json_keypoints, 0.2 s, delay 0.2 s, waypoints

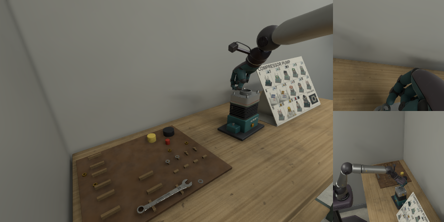R 645 -147 194, 9 17 -98, 87 -50 0, 3, tips 18 33 107, 19 58 109, 6 44 64, -10 42 58, -22 42 52. Base. Camera 183 429 417, 82 -42 -40, -48 -87 -9
{"arm": {"points": [633.6, -167.8, 312.1, 634.7, -141.7, 194.5, 654.7, -153.1, 194.4], "thumb": [17.7, 33.0, 106.7], "index": [18.8, 57.8, 108.7], "middle": [6.2, 44.4, 64.4], "ring": [-9.7, 41.6, 57.8], "little": [-21.8, 41.5, 52.2]}, "base": [0.0, 0.0, 0.000]}

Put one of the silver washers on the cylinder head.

{"arm": {"points": [634.0, -168.3, 306.3, 636.3, -142.8, 188.6, 653.8, -152.9, 188.5], "thumb": [17.6, 37.5, 104.5], "index": [19.5, 52.7, 106.2], "ring": [-9.8, 40.9, 58.1], "little": [-21.3, 40.7, 52.8]}, "base": [0.1, 0.6, 0.000]}
